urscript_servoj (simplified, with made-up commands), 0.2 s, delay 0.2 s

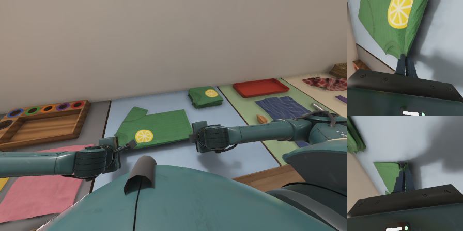R joints 52 54 -86 139 -158 86 -4, 367 -168 44, 55 1 -83, -83 0 -55, 4. L joints 76 49 -112 138 -155 82 12, 369 162 41, 56 1 -83, -83 0 -56, 4. Torso joints 378. Base. Head -12 48. Camera 106 -16 504, 65 -14 -74, -21 -98 0
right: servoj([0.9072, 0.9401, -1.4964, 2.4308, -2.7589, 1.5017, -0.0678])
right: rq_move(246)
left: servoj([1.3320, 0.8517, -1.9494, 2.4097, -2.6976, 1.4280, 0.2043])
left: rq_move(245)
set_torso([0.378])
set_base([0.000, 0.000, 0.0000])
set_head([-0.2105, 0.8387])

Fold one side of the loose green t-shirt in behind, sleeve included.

right: servoj([1.1836, 0.9017, -1.9159, 2.4521, -2.8494, 1.4480, 0.1941])
right: rq_move(254)
left: servoj([1.2636, 0.8369, -2.0005, 2.4295, -2.8268, 1.4669, 0.2632])
left: rq_move(248)
set_torso([0.379])
